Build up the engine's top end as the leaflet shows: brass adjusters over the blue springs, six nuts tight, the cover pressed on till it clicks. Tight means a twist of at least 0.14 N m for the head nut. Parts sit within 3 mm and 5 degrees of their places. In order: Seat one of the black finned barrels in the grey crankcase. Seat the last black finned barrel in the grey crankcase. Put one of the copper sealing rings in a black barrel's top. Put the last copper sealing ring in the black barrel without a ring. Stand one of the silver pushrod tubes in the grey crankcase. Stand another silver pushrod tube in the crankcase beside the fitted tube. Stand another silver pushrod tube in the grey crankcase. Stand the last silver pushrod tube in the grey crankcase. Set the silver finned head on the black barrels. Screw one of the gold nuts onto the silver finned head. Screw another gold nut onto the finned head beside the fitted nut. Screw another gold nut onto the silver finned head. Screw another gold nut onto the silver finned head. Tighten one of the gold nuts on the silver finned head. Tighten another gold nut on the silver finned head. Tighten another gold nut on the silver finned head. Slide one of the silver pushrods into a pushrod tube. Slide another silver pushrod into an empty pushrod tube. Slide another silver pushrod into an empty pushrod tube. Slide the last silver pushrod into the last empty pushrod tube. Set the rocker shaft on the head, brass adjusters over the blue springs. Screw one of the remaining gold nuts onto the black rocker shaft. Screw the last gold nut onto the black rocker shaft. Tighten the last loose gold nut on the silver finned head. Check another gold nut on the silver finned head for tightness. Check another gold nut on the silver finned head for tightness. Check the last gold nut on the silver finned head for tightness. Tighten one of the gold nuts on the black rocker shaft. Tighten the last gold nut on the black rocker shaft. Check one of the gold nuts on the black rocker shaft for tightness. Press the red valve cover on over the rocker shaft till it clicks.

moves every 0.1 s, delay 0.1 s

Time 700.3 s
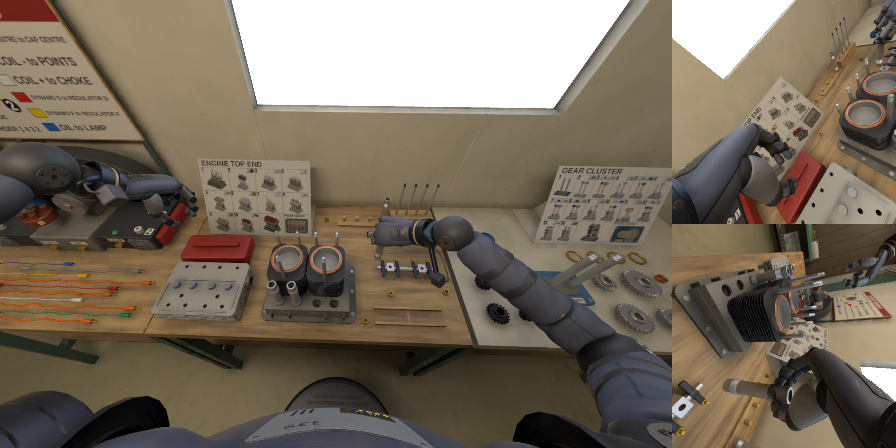C549 R536630346500578563400501500018t515528624i524562625m507561625r490543556l478542551e614604265 L412596338500600500456500410024t515473624i524433625m506433625r490460566l478461559e364550247 E502549

R498503443499490500500
R496503443499490500500
R487502448499490501500
R473502457498491501500
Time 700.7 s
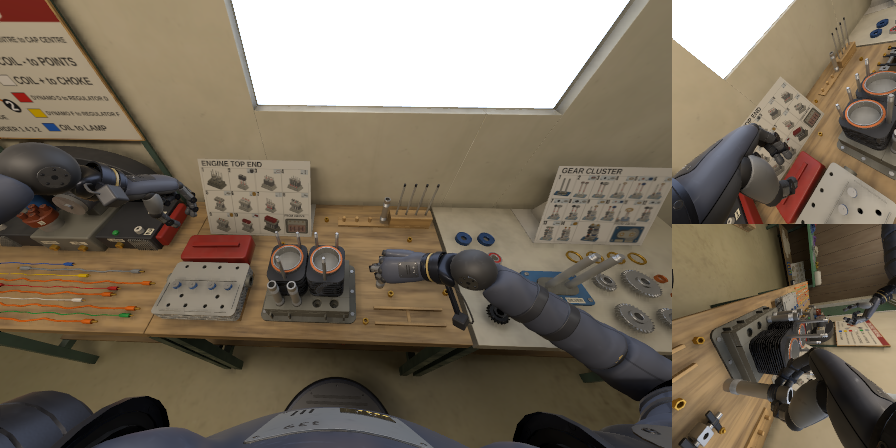C549 R534631321491578562401501485018t515528624i524562625m507561625r490543556l478542551e624598252 L412596338500600500456500410024t515473624i524433625m506433625r490460566l478461559e363550247 E502549

R459502472498492500500
R448501488499493500500
R444500499500495500500
R443499502500496500500
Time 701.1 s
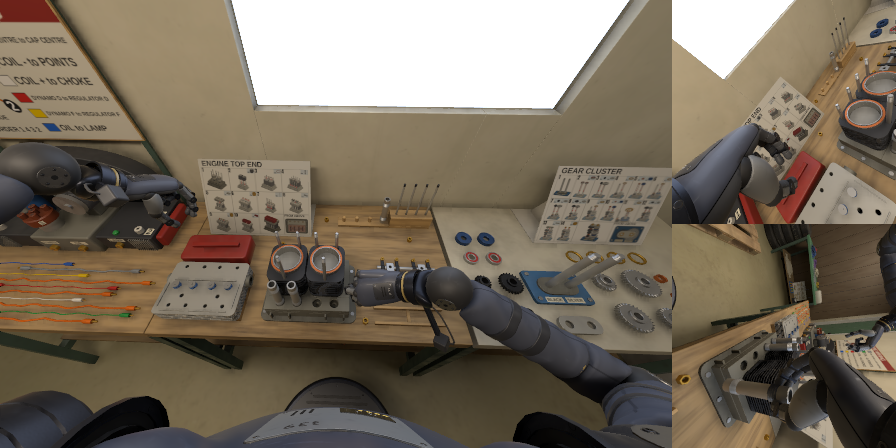C549 R515632311484579559403500474018t515528624i524562625m507561625r490543556l478542551e616607254 L412596338500600500456500410024t515473624i524433625m506433625r490460566l478461559e363550247 E502549

R448500502499496500500e449527526
R455501502499497500500
R464502503500498500500
R473504505
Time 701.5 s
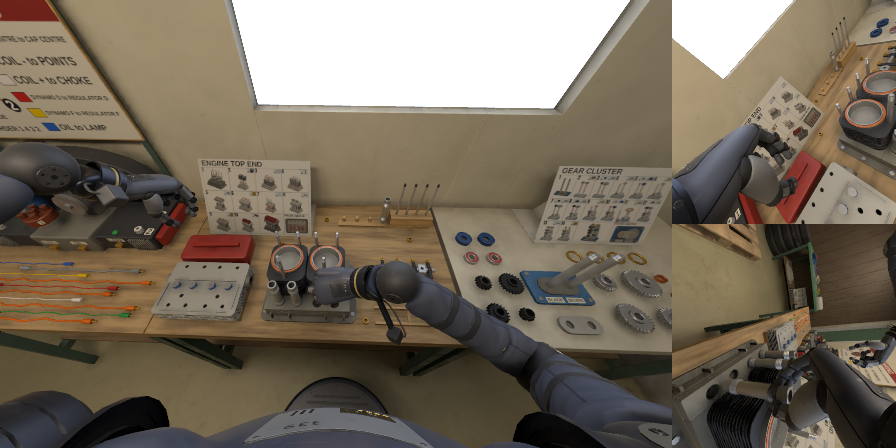C549 R494632313482580558405500470018t515528624i524562625m507561625r490543556l478542551e595619265 L412596338500600500456500410024t515473624i524433625m506433625r490460566l478461559e364550247 E502549

R483505504
R493502502
hold
hold
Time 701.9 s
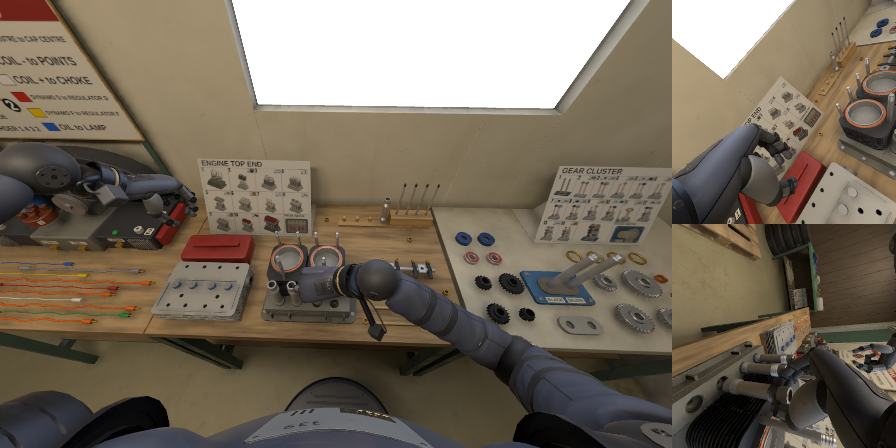C549 R488634314482579558405501469018t515528624i524562625m507561625r490543556l478542551e587621268 L412596338500600500456500410024t515473624i524433625m506433625r490460566l478461559e364550246 E502549

hold
hold
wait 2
R500505499500500501500
R500510499499500501500t500512497i500494498m499494498
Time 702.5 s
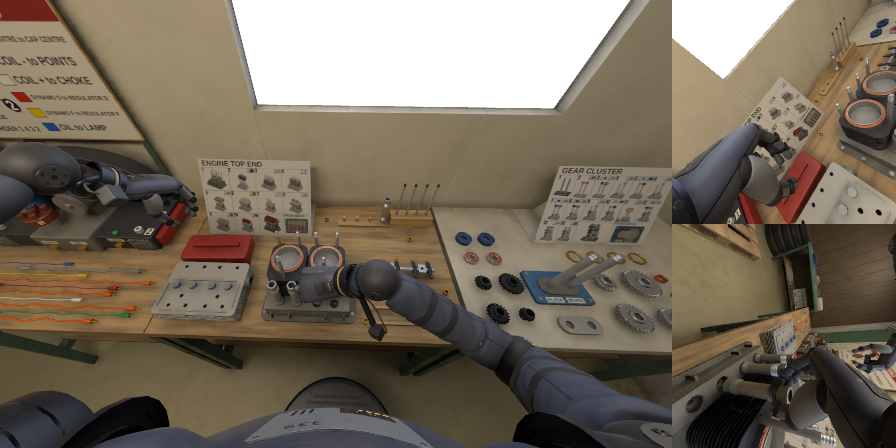C549 R488633314482579558405500469018t515528624i524562625m507561625r490543556l478542551e587621268 L412596338500600500456500410024t515473624i524433625m506433625r490460566l478461559e364550247 E502549

R500512499
R500511500
R500511500
R500510500
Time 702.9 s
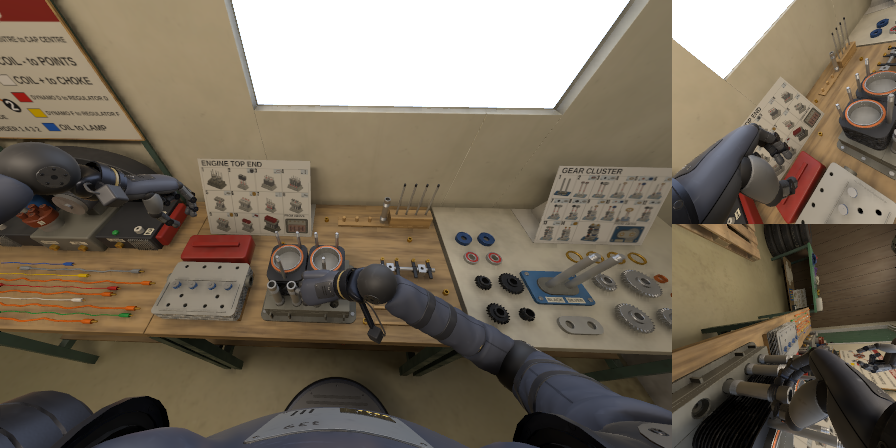C549 R487638314481580557405499469017t515528624i525561625m506561625r490543556l478542551e588621266 L412596338500600500456500410024t515473624i524433625m506433625r490460566l478461559e364550247 E502549

R500506500
hold
hold
Rt501506499i499498500m500497499
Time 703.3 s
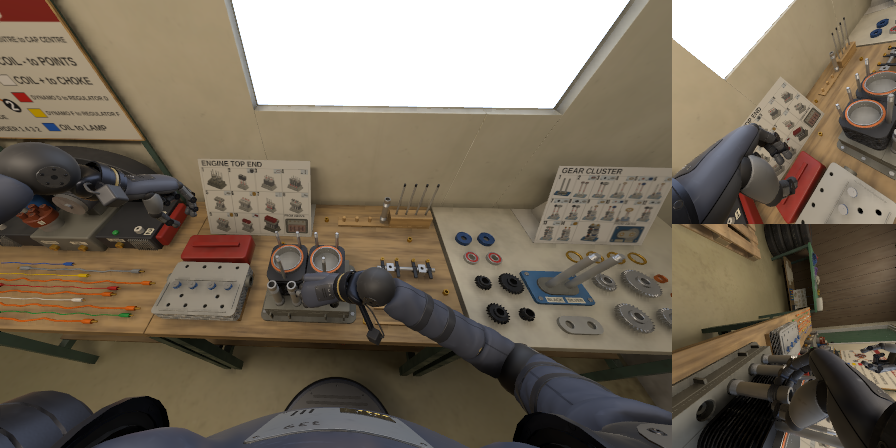C549 R487641314481580557405499469018t514528624i525561626m506561625r490543556l478542551e588622265 L412596338500600500456500410024t515473624i524433625m506433625r490460566l478461559e364550247 E502549

Rt501500500i500500501m500499500
Rt500499500i500501500m500502500
Rt500498500i500503500m500503500
Rt500497500i500504499m500504500
R500500500t500494500i500508500m500508500r500499502l500499501
Rt501497500r501497503l501498505
Ri499504500r500499505l500499503
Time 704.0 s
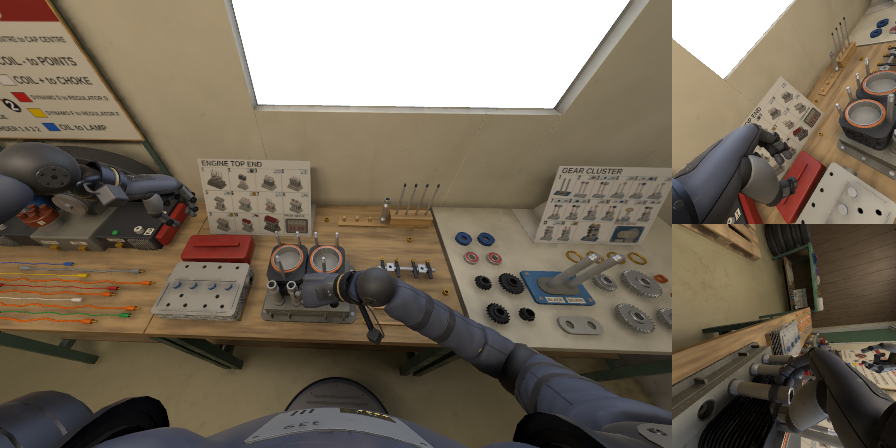C549 R487641314481580557405499469028t514524624i525567625m506567625r490543556l478542551e588622265 L412596338500600500456500410024t515473624i524433625m506433625r490460566l478461559e364550247 E502549

Rr500499503l501498503
Rr500500502l501498503
Rr500500502
Rr500500502
Rr500500502l500500502
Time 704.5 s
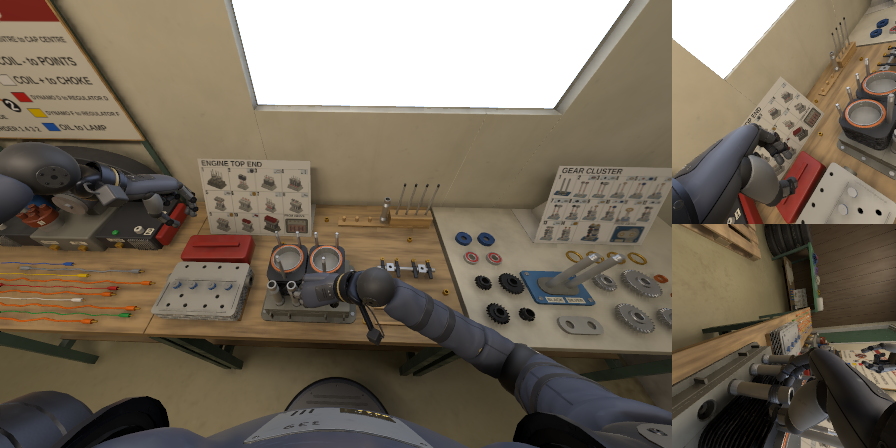C549 R487641314481580557405499469033t515522624i524571625m506571625r490541562l479538557e588622265 L412596338500600500456500410024t515473624i524433625m506433625r490460566l478461559e364550247 E502549

Rr500500502
Rr500500502
Rr500500502l500501501
hold
R500494500
R500482500
R500468500
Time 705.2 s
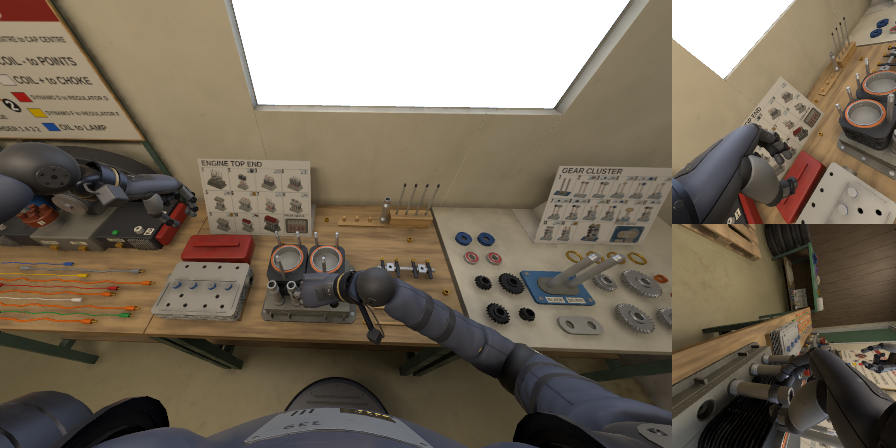C549 R487640314481580557405499469033t515522624i524571625m506571625r490541566l478539560e588622266 L412596338500600500456500410024t515473624i524433625m506433625r490460566l478461559e364550247 E502549

R500457500500501500500e491495517
R500450500500502500500e487493522
R500447500500502500500e484490528
R502447503500502500500
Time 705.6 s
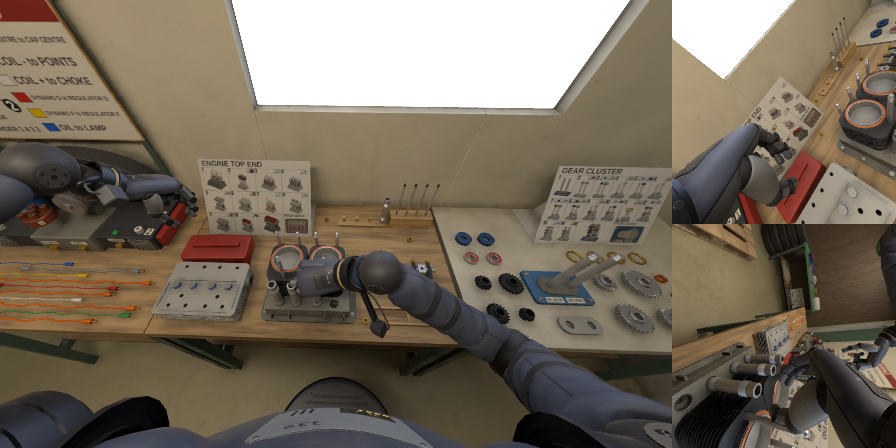C549 R487623314481580558404499470033t515522624i524571625m506571625r490541566l478539560e585619273 L412596338500600500456500410024t515473624i524433625m506433625r490460566l478461559e364550247 E502549

R505448509500503500500
R512455519500505500500
R520467530500507499500
R526480538501508499500
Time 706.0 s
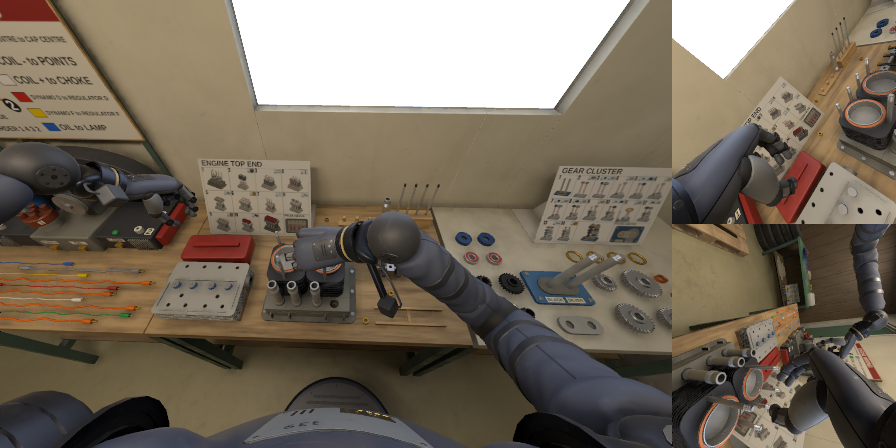C549 R490601318484579559403499475033t515522624i524571625m506571625r490541566l478539560e580612286 L412596338500600500456500410024t515473624i524433625m506433625r490460566l478461559e364550247 E502549

R529491543501509500500e515491503
R530498545501509500500i500501500e515494499
R531500545501509500500e514494499
R530500545501508500500
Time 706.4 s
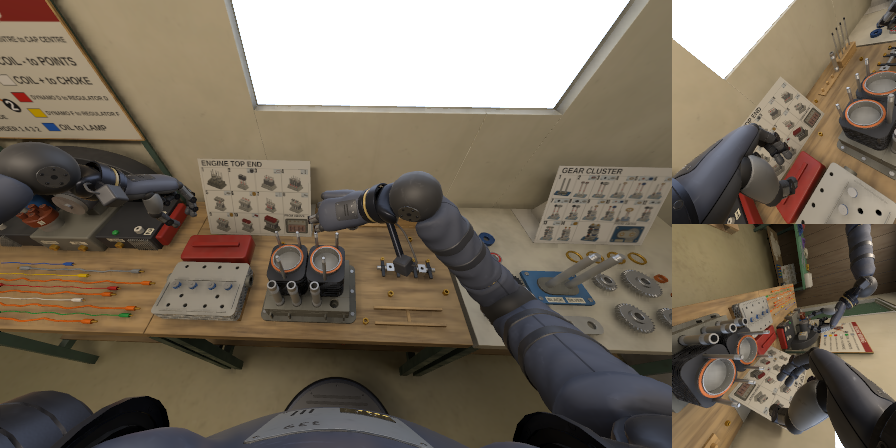C549 R502596336492579561401500488033t515522624i524571625m506571625r490541566l478539560e585606290 L412596338500600500456500410024t515473624i524433625m506433625r490460566l478461559e363550247 E502549

R530500545501509500500
R530500545501509500500t500499500m500501500
R530500544501509500500
R530501544501509499500
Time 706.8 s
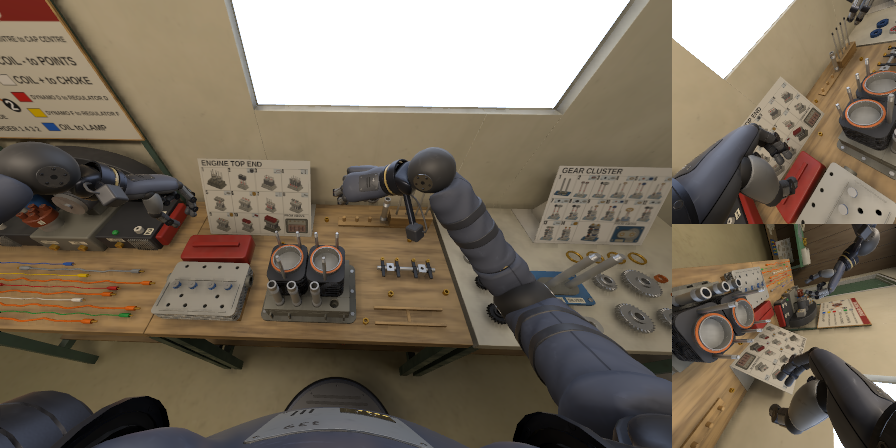C549 R516596356500579562400500501034t515522624i524572625m506571625r490541566l478539560e590603290 L412596338500600500456500410024t515473624i524433625m506433625r490460566l478461559e364550247 E502549

R530504544501509499500
R529510543501508500500
R527518542502508500500
R525526538502508500500
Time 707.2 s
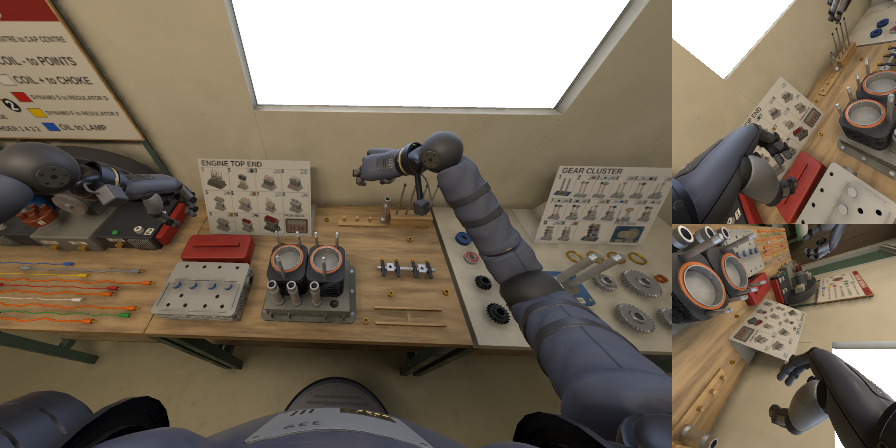C549 R529598375508578562401500513035t515522624i524572625m506572625r490541566l478539560e592599293 L412596338500600500456500410024t515473624i524433625m506433625r490460566l478461559e364550247 E502549

R522534533501507500500
R520540530501506500500
R518543528501506499500
R517544527501506499500i500501500
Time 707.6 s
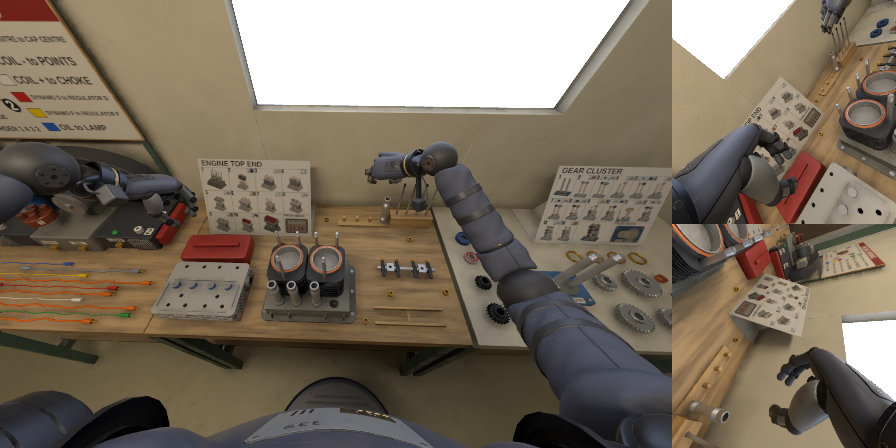C549 R539611390515578561403500524035t515522624i524572625m506572625r490541566l478539560e590600292 L412596338500600500456500410024t515473624i524433625m506433625r490460566l478461559e364550247 E502549

R517544527501506500500
R517544526501506500500
R516543526501506500500
R513538521501505500500
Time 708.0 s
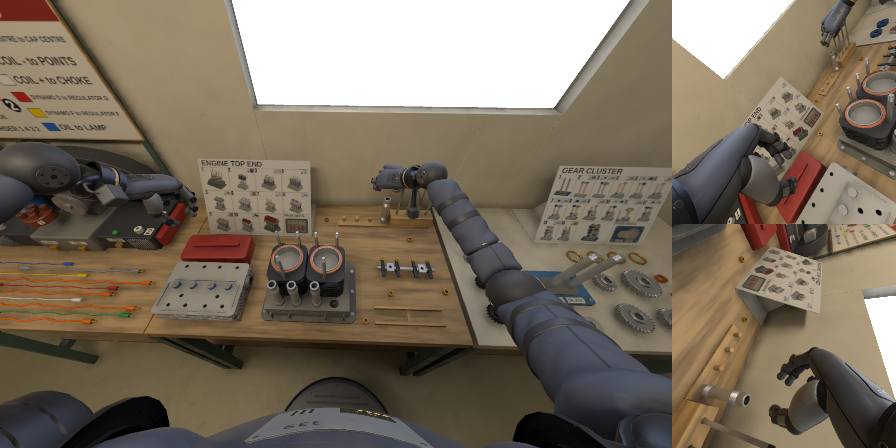C549 R547630402521577560405500533035t515522624i524572625m506572625r490541566l478539560e586602294 L412596338500600500456500410024t515473624i524433625m506433625r490460566l478461559e364550247 E502549

R507530512
R502519505
R501508501
hold
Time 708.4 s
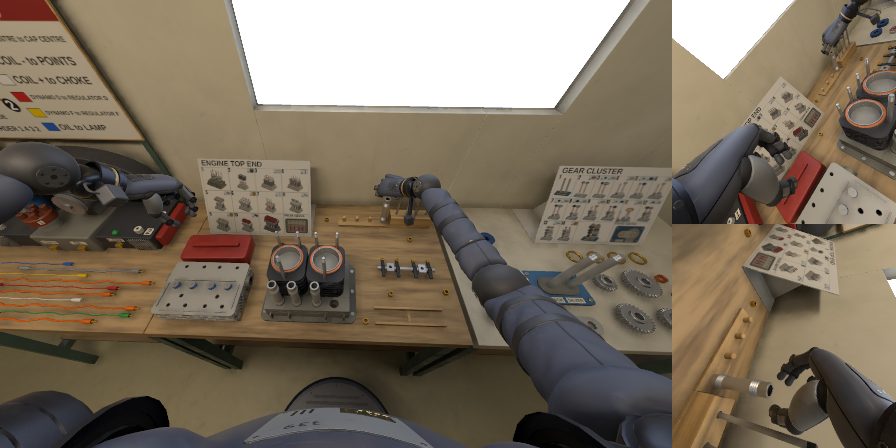C549 R552643408523577560407500537035t515522624i524572625m506572625r490541566l478539560e580601296 L412596338500600500456500410024t515473624i524433625m506433625r490460566l478461559e364550246 E502549

hold
hold
hold
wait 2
R499508500
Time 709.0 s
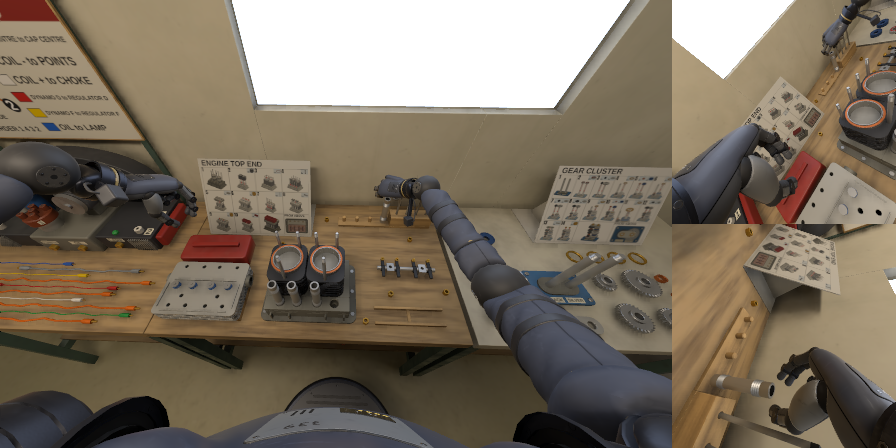C549 R552644408523577560407500537035t515522624i524572625m506572625r490541566l478539560e580601296 L412596338500600500456500410024t515473624i524433625m506433625r490460566l478461559e364550247 E502549

R499516500
R499519500
R500516500
R500510500
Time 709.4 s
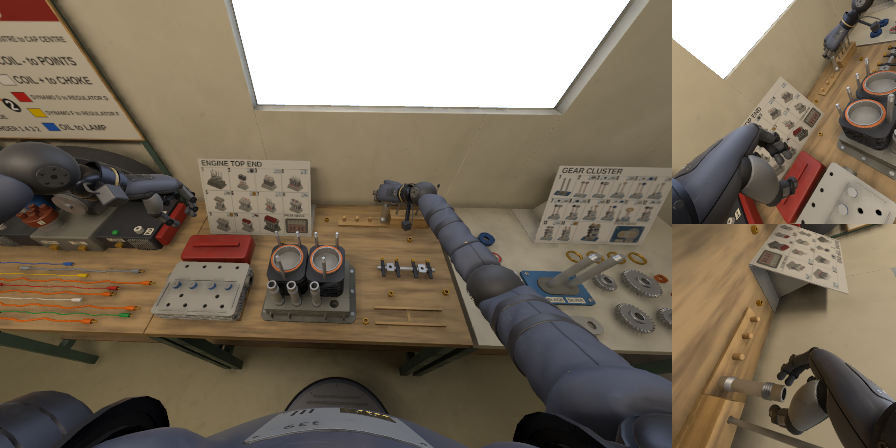C549 R551650408523577560407500537035t515522624i524572625m506572625r490541566l478539560e578602296 L412596338500600500456500410024t515473624i524433625m506433625r490460566l478461559e364550247 E502549

hold
hold
Rt500503500i500496500m500496500
Rt500504500i500495500m500495500
Rt500504500i500495500m500495500
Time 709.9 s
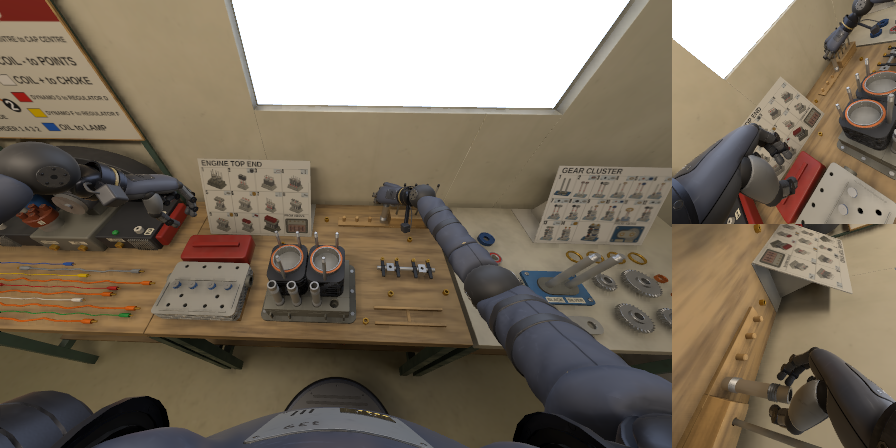C549 R551652409523577560407500537034t515522624i524572625m506571625r490541566l478539560e577602296 L412596338500600500456500410024t515473624i524433625m506433625r490460566l478461559e364550247 E502549

Rt500503500i500495500m500495500
Rt500503500i500495500m500495500
Rt500503500i500495500m500495500
Rt500503500i500495500m500495500
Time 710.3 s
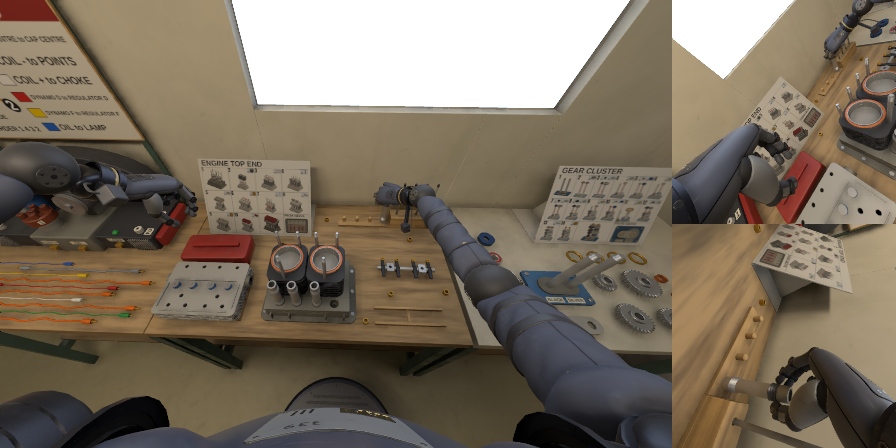C549 R551652409523577560407500537022t515527624i524565625m506564625r490541566l478539560e577602296 L412596338500600500456500410024t515473624i524433625m506433625r490460566l478461559e364550247 E502549

Rt500499500i500499500m500495500
Rt500503499i500498499m500499499
Rt501509498i499497499m500498498r500500499l501500498
Rt501513497i499495499m500497498r500500497
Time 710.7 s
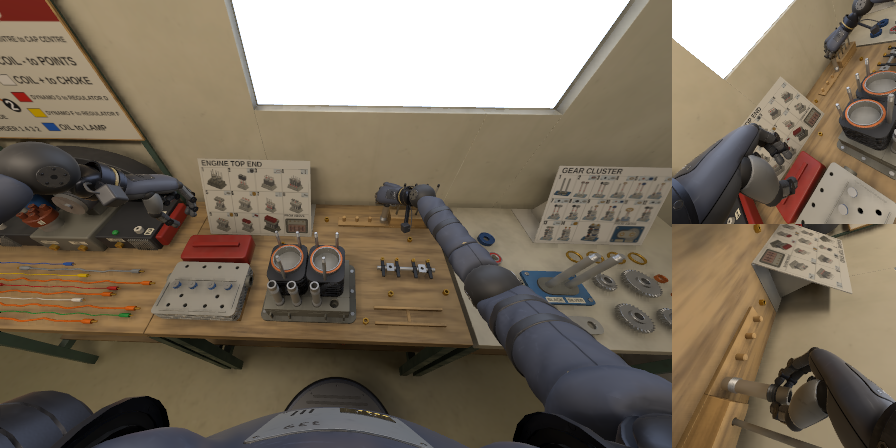C549 R551651409523577560407500537020t515526624i524562625m506560626r490541566l478539560e577602296 L412596338500600500456500410024t515473624i524433625m506433625r490460566l478461559e364550247 E502549

Rm500496498l501500497
Ri499493498m500494498r500500497
Rr500500497l501500497
Rr500500497
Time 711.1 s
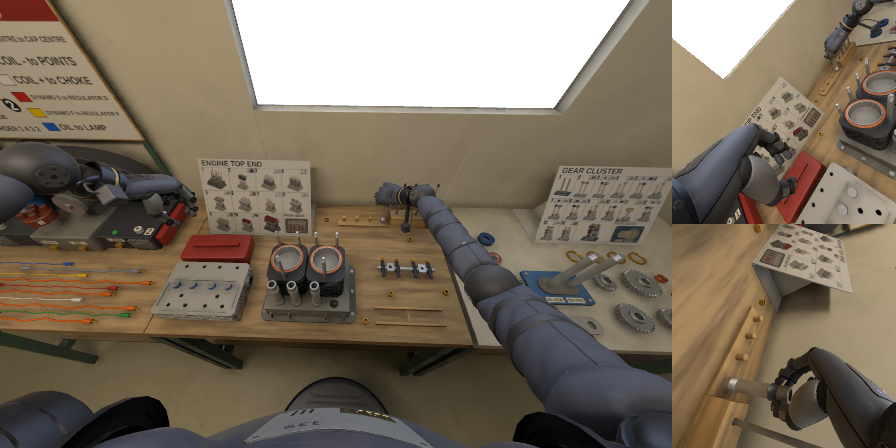C549 R551652408523577560407500537018t515528624i524562626m506561625r490541562l479539557e577602296 L412596338500600500456500410024t515473624i524433625m506433625r490460566l478461559e364550247 E502549

Rt501512497r500500497l500500498
Rr500501497l500500498
R500499500i499493498l500500498
R500490500r499501498l500501498
R500480499
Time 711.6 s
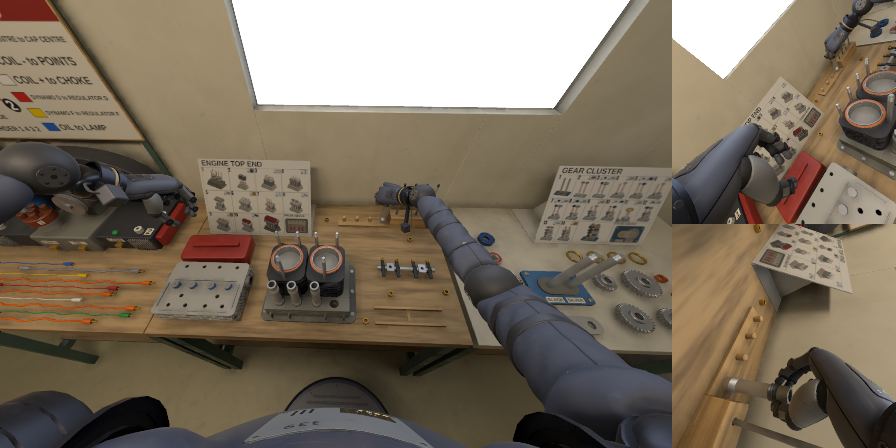C549 R551651408523577560407500537018t515528624i524562626m506560625r490541558l479539553e577602296 L412596338500600500456500410024t515473624i524433625m506433625r490460566l478461559e364550247 E502549

R498475492500498500500
R494476482500496500500t501513497r500501499l500501499
R490478469500492500500
R486479458499489500500
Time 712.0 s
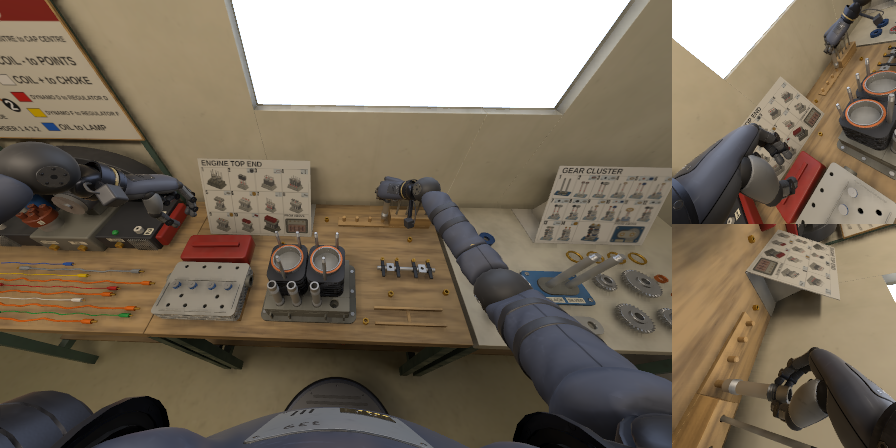C549 R550642405522577561406500534018t515528624i524562626m506560625r490542557l478541552e583603293 L412596338500600500456500410024t515473624i524433625m506433625r490460566l478461559e364550246 E502549

R485481452499488500500e524513473
R486483450499488500500
R488487449499487500500
R490489449499487500500
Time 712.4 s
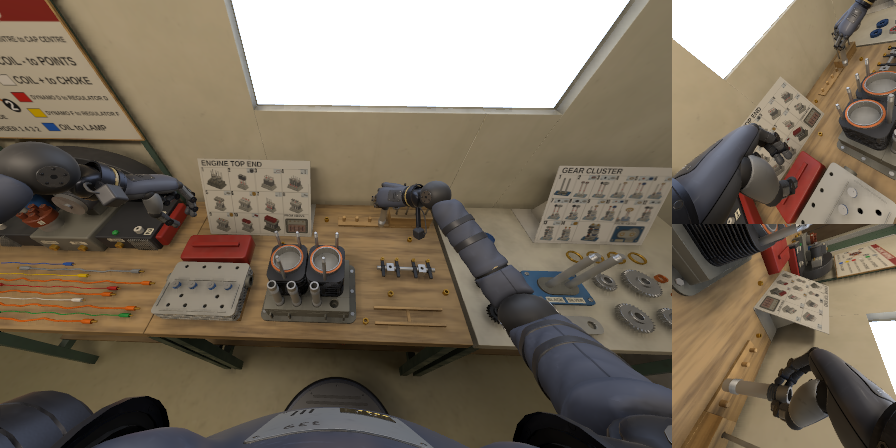C549 R543634386512577563402500518017t515528624i524562626m506560625r490542556l478541551e593609283 L412596338500600500456500410024t515473624i524433625m506433625r490460566l478461559e364550247 E502549

R493492448499487500500
R495495447499487500500
R497499446499487500500
R498501446499487501500
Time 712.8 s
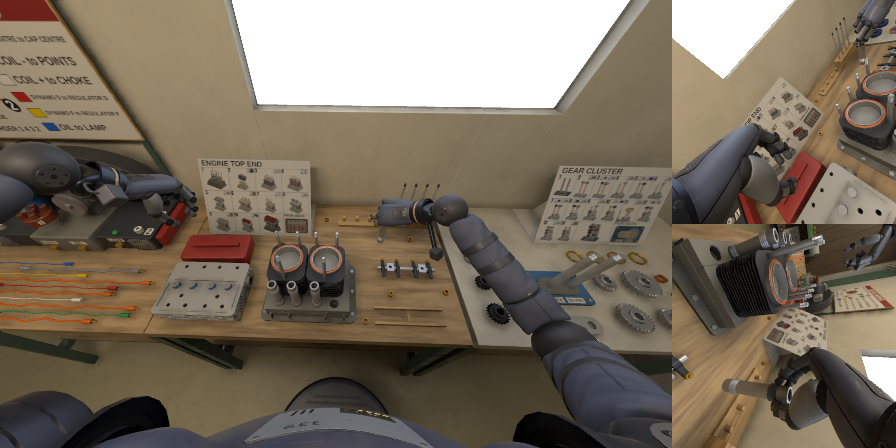C549 R540630363500577564400501499017t515529624i524562626m506560625r490542556l478541551e604610271 L412596338500600500456500410024t515473624i524433625m506433625r490460566l478461559e364550247 E502549

R499501446498487501500e522496468
R499502446498487500500
R499502447499487500500
R499502447499488500500
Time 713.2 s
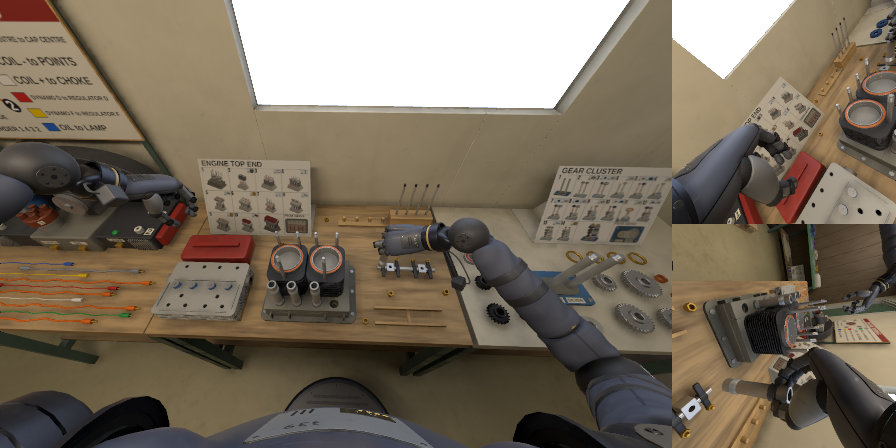C549 R538631339488578561402501480017t515529624i524562626m506560625r490542556l478541551e614608257 L412596338500600500456500410024t515473624i524433625m506433625r490460566l478461559e364550247 E502549

R494502448499487500500
R486503452499487500500
R471502464499487500500
R458501478499488500500
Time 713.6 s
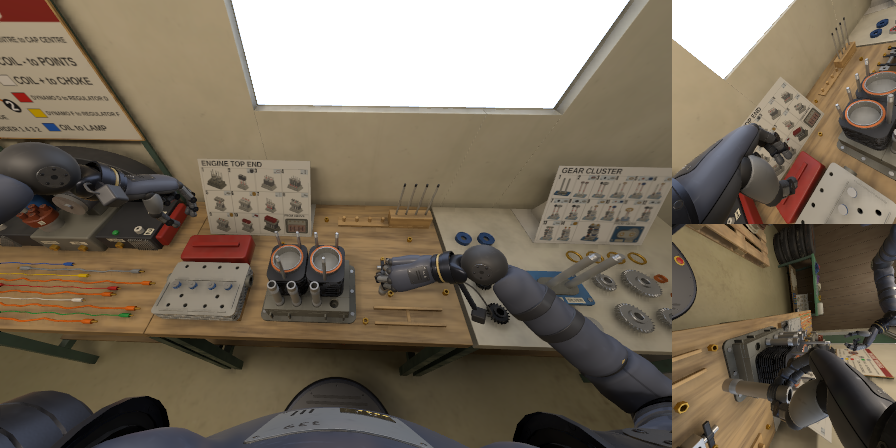C549 R535632317477578558407501462017t515529624i524562626m506560625r490542556l478541551e621603246 L412596338500600500456500410024t515473624i524433625m506433625r490460566l478461559e363550247 E502549

R450500492499490500500e467528526
R448500500499492500500e460528530
R454501503499494500500e463522527
R464502503500496501500e469515521
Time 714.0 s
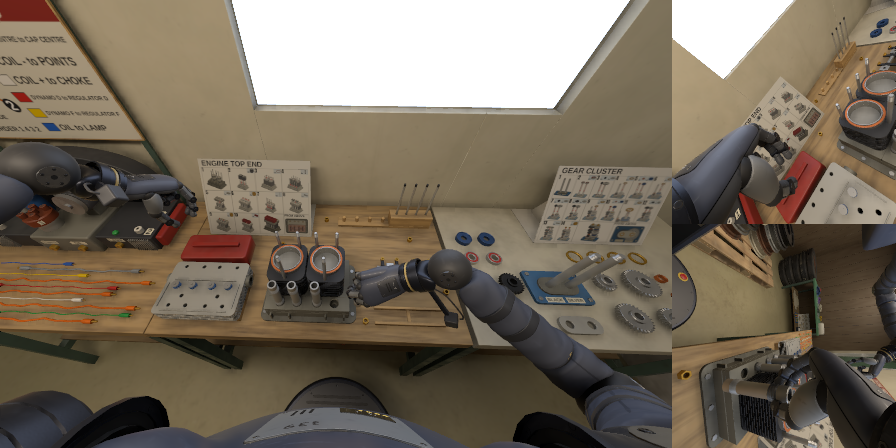C549 R515632311469579553414500449017t515529624i524562626m506560625r490542556l478541551e609613255 L412596338500600500456500410024t515473624i524433625m506433625r490460566l478461559e364550246 E502549

R473503504
R479504504
R488503503500500500500
hold
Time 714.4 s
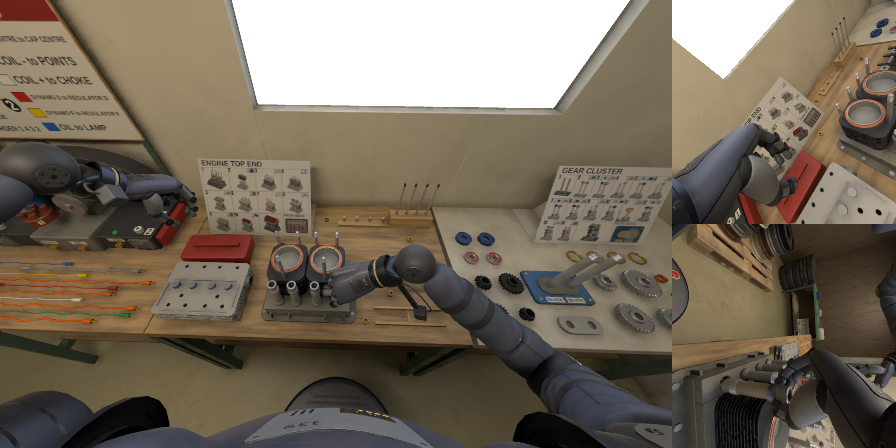C549 R502633313467579551416500446017t515529624i524562626m506560625r490542556l478541551e598618262 L412596338500600500456500410024t515473624i524433625m506433625r490460566l478461559e364550247 E502549

hold
hold
hold
hold
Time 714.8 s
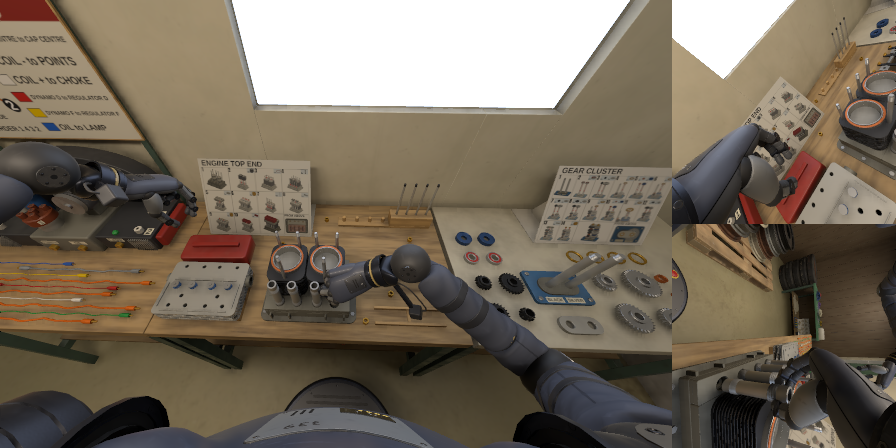C549 R501634314467579551416500446017t515529624i524562626m506560625r490542556l478541551e597618263 L412596338500600500456500410024t515473624i524433625m506433625r490460566l478461559e364550247 E502549

hold
R501505500499500501500
R501510500498500501500
R501511500
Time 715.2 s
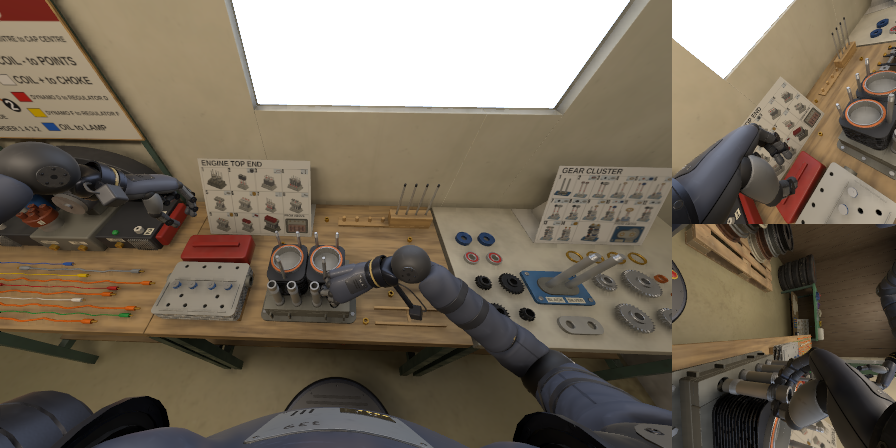C549 R501635313466579551416499446017t515529624i524562626m506560625r490542556l478541551e597619262 L412596338500600500456500410024t515473624i524433625m506433625r490460566l478461559e364550247 E502549

R500510499
R500510499
R500509500
R500505500
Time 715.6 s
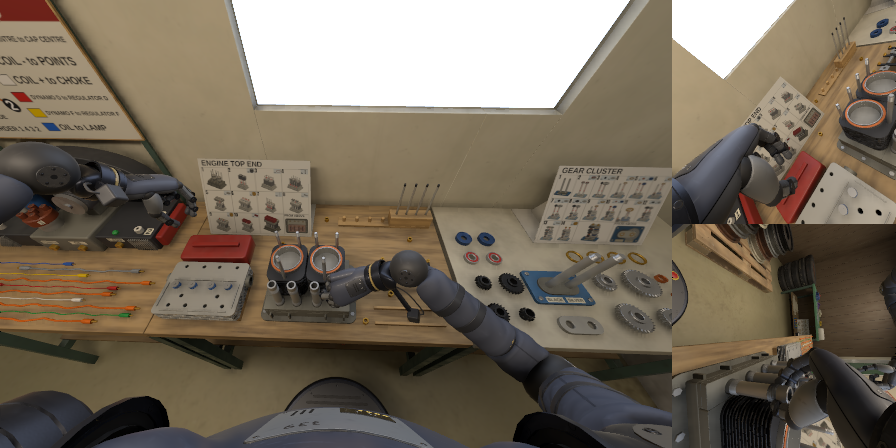C549 R501640313466580550416498446017t515529624i524562626m506560625r490542556l478541551e597619260 L412596338500600500456500410024t515473624i524433625m506433625r490460566l478461559e364550247 E502549

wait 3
Rt501506499i499496499m500497499
Rt501500500i500499500m500499500
Rt500499500i500502500m500502500
Rt500498500i500503500m500503500
Rt500497500i500504500m500504500
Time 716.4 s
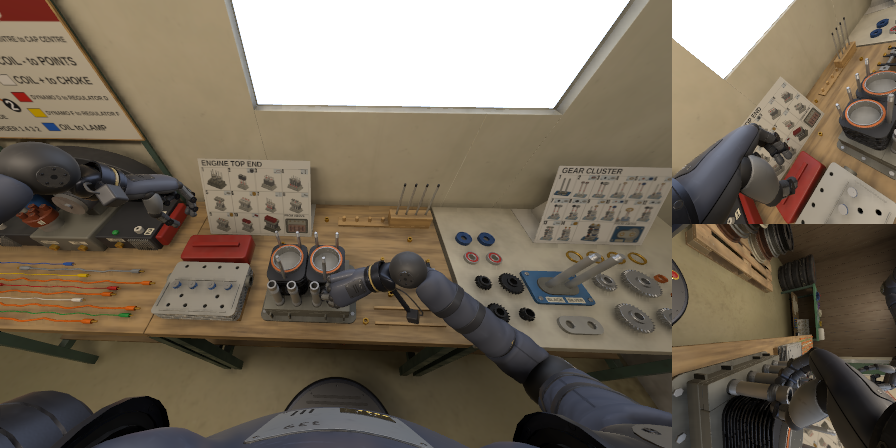C549 R501641313466580550416498446020t515527624i524563626m506561626r490542556l478541551e598619260 L412596338500600500456500410024t515473624i524433625m506433625r490460566l478461559e364550247 E502549

Rt500494500i500508500m500509500r500499502l500499501
R500500500t500497500i500506500r500497503l501497503
Rr500499506l501499505
Rm500501500r500499504l500500504
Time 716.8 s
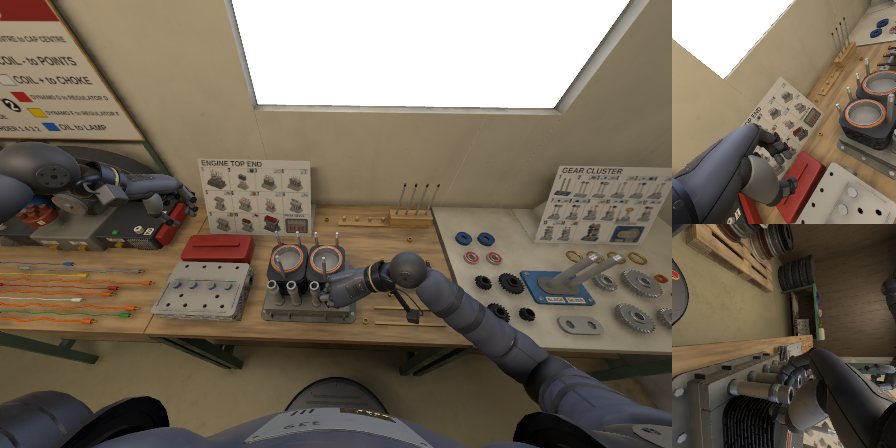C549 R501641313466580550416498446033t515522624i524570626m506570626r490541558l478540552e597619260 L412596338500600500456500410024t515473624i524433625m506433625r490460566l478461559e364550247 E502549

Rr500500503l500499503
Rr500500502l500500502
Rr500500502
Rr500500502l501500502
Rr500500502
Rr500500502
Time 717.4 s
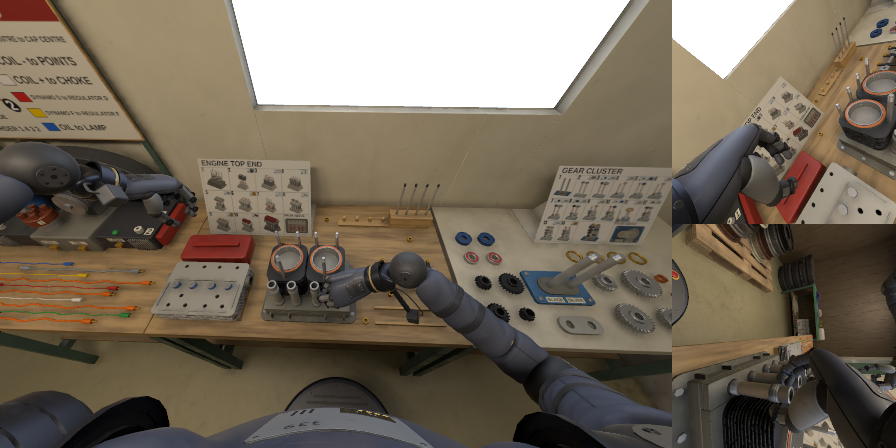C549 R501641313466580550416498446033t515522624i524571626m506571626r490540565l479539559e597619260 L412596338500600500456500410024t515473624i524433625m506433625r490460566l478461559e364550247 E502549

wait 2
R500488500 L500495500
R500475500 L500490500
R500464500 L500486500
R500458500e496494518 L500483500
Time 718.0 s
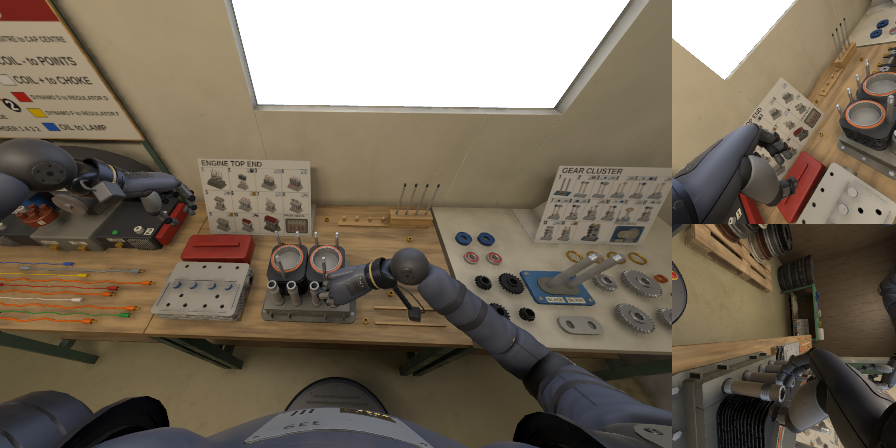C549 R501636313466580550416498446033t515522624i524571626m506571626r490540566l479539559e598618262 L412594338500600500456500410024t515473624i524433625m506433625r490460566l478461559e364550247 E502549

R500455500 L500481500
R500455500 L501481500
R500455500 L501481500
R500455500 L500481500
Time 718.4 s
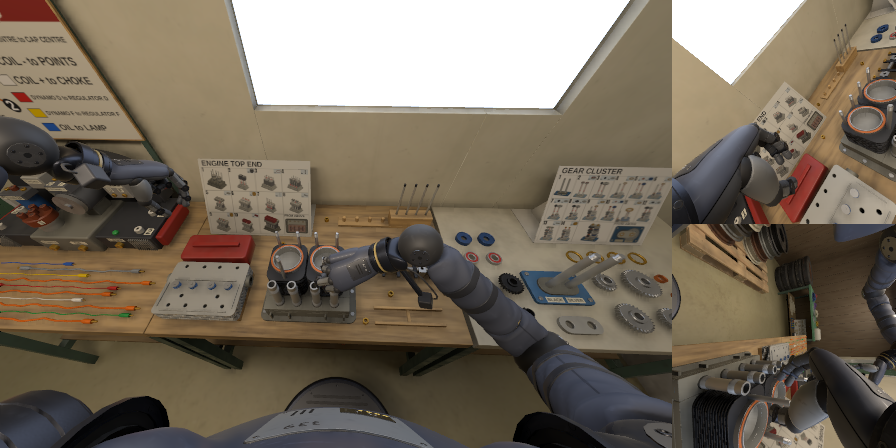C549 R501617313466579550416498446033t515522624i524571626m506571626r490540566l479539559e596615271 L412587338500600500456500410024t515473624i524433625m506433625r490460566l478461559e364549247 E502549

R500455500 L500481500
R500455500 L500480500
R500455500e488481530 L500480500
R500455500e486479530 L500481500
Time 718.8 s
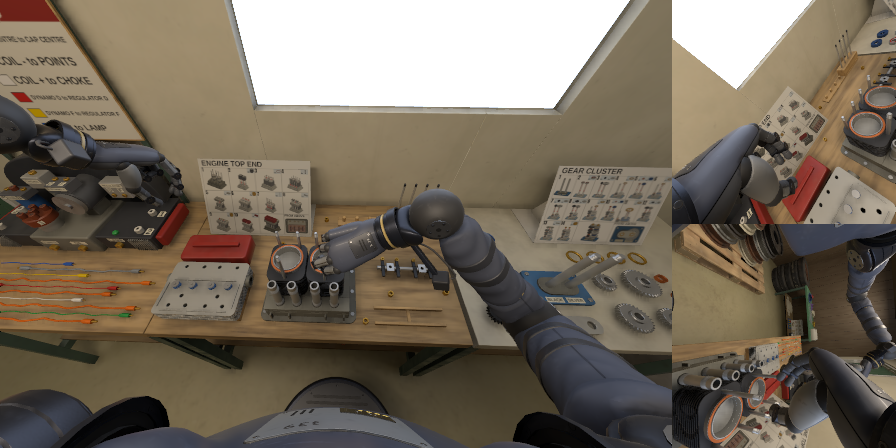C549 R501597313466580550416498446033t515522624i524571626m506571626r490540566l479539559e593607284 L412578338500600500456500410024t515473624i524433625m506433625r490460566l478461559e364548249 E502549

R500455500 L500482500
R500455501 L500482500
R500458500 L500485500
R500463500 L500489500
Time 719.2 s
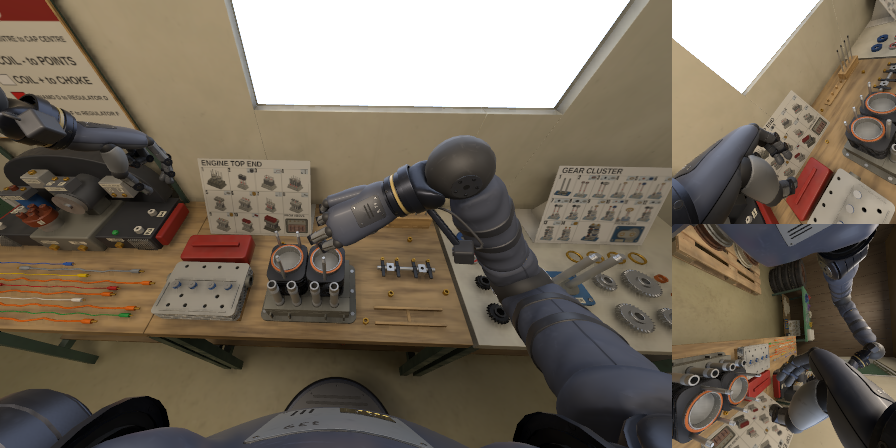C549 R501577313466580550416498446033t515522624i524571626m506571626r490540566l479539559e587596297 L412570338500600500456500410024t515473624i524433625m506433625r490460566l478461559e364546250 E502549

R500477500 L500494499
hold
L501500500
hold
